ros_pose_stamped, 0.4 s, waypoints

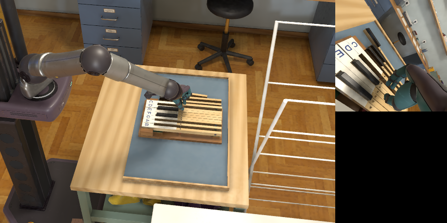R 623 134 104, 33 2 -94, -2 100 2, 16, tips 15 31 124, 23 62 125, 7 63 125, -10 41 65, -21 40 59. Base. Camera 685 -1218 1456, -6 69 -72, 99 11 2
pose: {position: {x: 0.6227, y: 0.1344, z: 0.1036}, orientation: {x: -0.009, y: 0.986, z: 0.011, w: 0.166}}
gripper: {position: 0.0164}
thumb: {thumb_x: 0.0148, thumb_y: 0.0312, thumb_z: 0.1242}
index: {index_x: 0.0234, index_y: 0.0625, index_z: 0.1252}
middle: {middle_x: 0.0067, middle_y: 0.0626, middle_z: 0.1252}
ring: {ring_x: -0.0102, ring_y: 0.0411, ring_z: 0.0645}
little: {little_x: -0.0214, little_y: 0.0399, little_z: 0.0587}
base: {forward: 0.0000, left: 0.0000, turn_left: 0.000}

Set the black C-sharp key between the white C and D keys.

pose: {position: {x: 0.5939, y: 0.2367, z: 0.0954}, orientation: {x: -0.012, y: 0.992, z: 0.003, w: 0.129}}
gripper: {position: 0.0152}
thumb: {thumb_x: 0.0150, thumb_y: 0.0318, thumb_z: 0.1243}
index: {index_x: 0.0234, index_y: 0.0626, index_z: 0.1253}
middle: {middle_x: 0.0066, middle_y: 0.0627, middle_z: 0.1251}
ring: {ring_x: -0.0102, ring_y: 0.0401, ring_z: 0.0658}
little: {little_x: -0.0213, little_y: 0.0394, little_z: 0.0592}
base: {forward: -0.0001, left: 0.0003, turn_left: 0.000}
